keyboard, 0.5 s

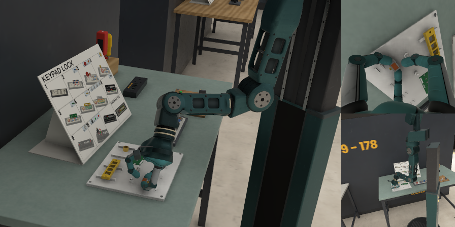R -23 723 1141, -37 93 8, -27 -19 94, 26, tips 0 -23 136, 15 8 134, -20 11 136. Base. Camera 744, 4 40 91, 100 -9 0

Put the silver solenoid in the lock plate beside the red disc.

> d19 r27 w77 k2 e17 l4 x14
